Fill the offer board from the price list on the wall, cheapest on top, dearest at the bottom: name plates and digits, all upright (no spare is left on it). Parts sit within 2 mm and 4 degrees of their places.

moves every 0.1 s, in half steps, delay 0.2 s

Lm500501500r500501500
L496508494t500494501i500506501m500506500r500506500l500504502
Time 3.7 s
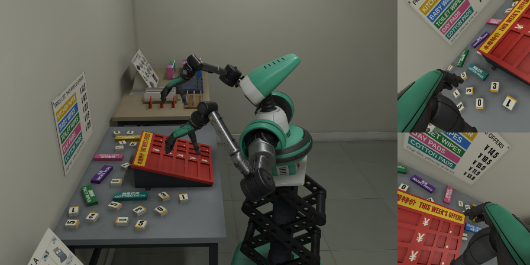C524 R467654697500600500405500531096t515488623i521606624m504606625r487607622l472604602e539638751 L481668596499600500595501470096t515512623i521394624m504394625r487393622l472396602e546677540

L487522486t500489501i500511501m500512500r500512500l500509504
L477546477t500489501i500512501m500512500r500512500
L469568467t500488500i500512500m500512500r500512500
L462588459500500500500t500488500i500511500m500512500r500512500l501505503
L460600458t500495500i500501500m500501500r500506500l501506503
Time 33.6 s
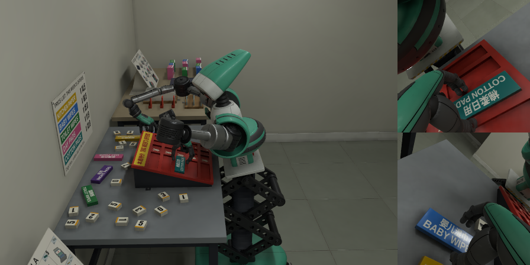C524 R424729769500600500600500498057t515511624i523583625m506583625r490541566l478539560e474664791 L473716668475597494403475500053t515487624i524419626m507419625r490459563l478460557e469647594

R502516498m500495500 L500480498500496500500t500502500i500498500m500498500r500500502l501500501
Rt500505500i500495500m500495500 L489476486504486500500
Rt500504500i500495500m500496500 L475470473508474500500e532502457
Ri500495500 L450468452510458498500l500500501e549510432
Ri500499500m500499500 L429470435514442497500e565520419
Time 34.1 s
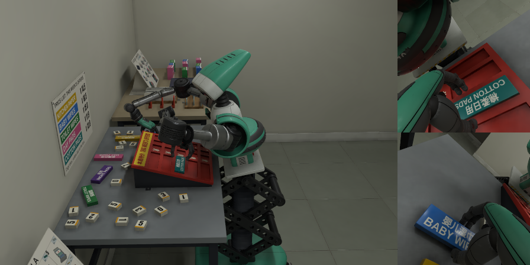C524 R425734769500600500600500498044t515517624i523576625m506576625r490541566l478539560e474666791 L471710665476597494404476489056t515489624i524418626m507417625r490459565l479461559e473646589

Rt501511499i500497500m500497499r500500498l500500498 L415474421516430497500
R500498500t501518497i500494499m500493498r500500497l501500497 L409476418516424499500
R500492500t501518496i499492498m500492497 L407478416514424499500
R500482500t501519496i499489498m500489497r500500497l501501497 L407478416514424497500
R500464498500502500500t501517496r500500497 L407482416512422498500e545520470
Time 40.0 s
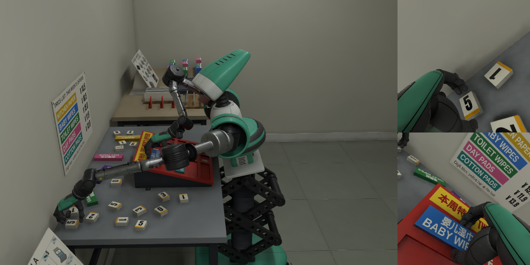C524 R442709665474596501404474501046t515516624i524577626m507577625r490543556l478542551e465634741 L367730570500600500600500495054t515488624i524418626m507419625r490459565l479461560e473669581

R504484500r500498506l500499504e508486504 Lt500496500i500504500m500505500
R504482502r500499504l501498506 Lt500496500m500504500
R504480506t500499500i500501500m500501500r500497504 Lm500502499
R499476520500500498500r500498503l500499502 Lt500490499i499505499m500504499r500500498l500500498
R492470540500500496500r500499503l500500502 Lt501482497i499508498m500507498r500500497
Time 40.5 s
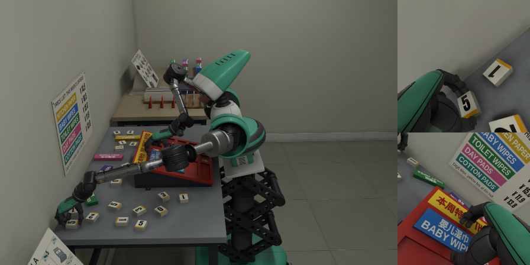C524 R443706665474596500404474501054t515512624i524581626m507581625r490541561l478540556e467632742 L367732570500600500600500495044t515484625i524425626m507425626r490459565l479461560e473670581

R483470569500500494500 L500490502t501482496i499509498m499508498l501500497
R474474595500500492500e527502613 L502480502t501481496i499510498m499509498r500500497
R467482613500500492500r500501502e539512629 L504468506t501483497r500500497l501499497
R463486620500500492500l501499501e549524632 L509458514t501484497
R461490622502500490500e557538628 L517452535500498502500t501485497i499509498m500508498r499500497l500500498
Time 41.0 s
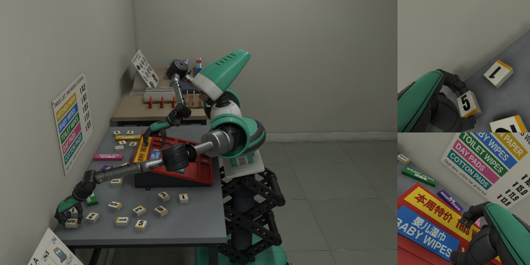C524 R439699682479598500402479501055t515512624i524582626m507582625r490539564l478540559e472632767 L367729570500600500600500495041t515482624i524426625m506425625r490459562l479461557e473668580

R461494624502502490500e567544619 L530450559t501486498m500507498l500500498
R463498626502502490500e572552605 L543456582500500502500t501487498i499508499r500499497l500500498e551470464
R463498624502500492500e574558591 L552458600502500504500l500499498e550484460
R461502624502500492500e573562577 L554460608502500506500m500506499r500499498l500499498e545484470
R461504624500502492500e571560561 L554460610500500504500i500507499r499499498
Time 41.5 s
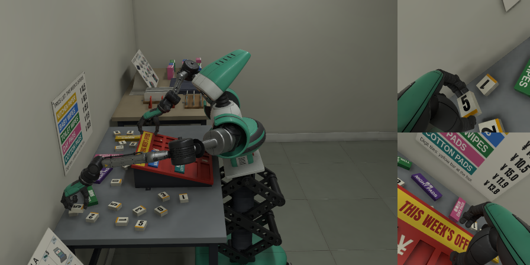C524 R430698715488599500401488501055t515512624i524582626m507582625r490540566l479539560e490645797 L375717584498600499600502496041t515483624i524427625m506426625r490459558l479460553e484659572

R461510622500502490500 L556460610500500504500t501487498l500499499
R463516620502500490500 L556460610500498504500t501488498r500499499l500499499
R466526609502500492500 L556462610502498504500i499506499m500505499
R470534595502500494500 L555462612502500502500t501489499r500499500e496474510
R479532571502500496500 L555462612500500502500e489466518
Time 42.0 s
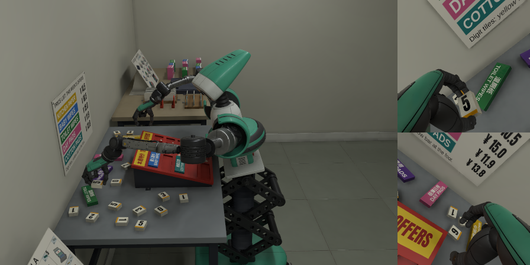C524 R420701747497600500400497501055t515512624i524582626m507582625r490540566l479539560e506660810 L389707614492600499600508497041t515483624i524427626m506426626r490458556l478458551e491654569

R488524547502500498500 L557462612500500504500e483464525
R495514522 L556470610500500504500e479468527
L556474610500500504500t501490498e471464537
L559482612500500504500i500505499e468460545
L559488614500500504500m500504499e462458558
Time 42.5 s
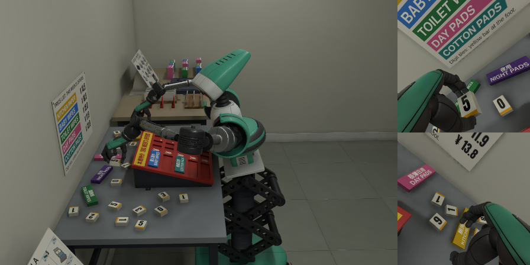C524 R416707761500600500400500501055t515512624i524582626m507582625r490540566l479539560e509663811 L404698643487599500599513497042t515483625i524427626m507426626r490457556l478458551e486645576

L557496616500498504500t501489499m500505499e457460568
L557500614500498504500t501487498i499506499m499506498e455462580
L559502614500500504500t502486498i499507499e457464588
L559500614502500506500e462466598
R500500500 L559504616502500506500t501487498e464472608
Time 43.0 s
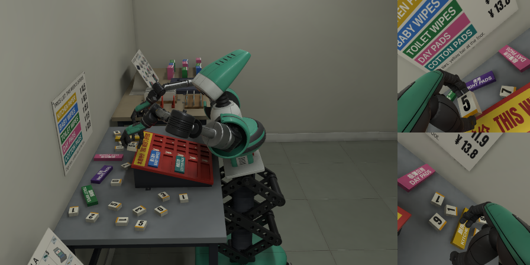C524 R416707761500600500400500501055t515512624i524582626m507582625r490540566l479539560e509663811 L419696674483599499599517498041t515483624i524427626m506426625r490457556l478458551e475635595

L559506614500500504500e471478615
L559508614500500504500e477488621
L559510614500500506500e485494623
L556514610e495500622
L552518602502500504500e492518610
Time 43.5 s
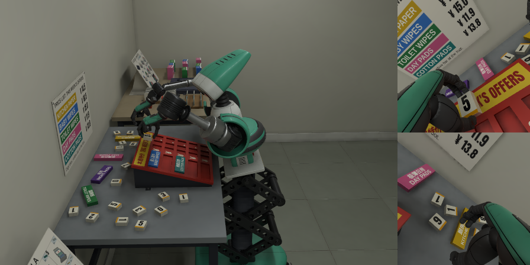C524 R416707761500600500400500501055t515512624i524582626m507582625r490540566l479539560e509664811 L435698704478598500598522499041t516483624i524427626m506426625r490457556l478458551e468629626

L539522580502500504500e481544585
L524524555502500504500e476556559
L511524530e479548531
L502516512e487532515
L500508502e492518504
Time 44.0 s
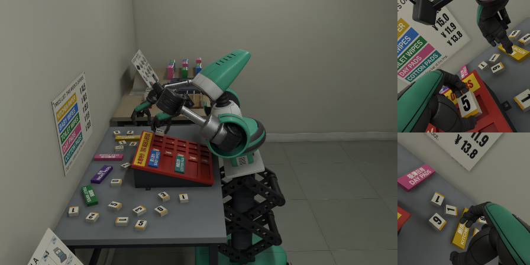C524 R416707761500600500400500501055t515512624i524582626m507582625r490540566l479539560e509663811 L445703726475597500597525500041t516483624i524427626m506426625r490457556l478458551e464639646

hold
hold
hold
L496502496500500502500e496508498
L494506492e490518492
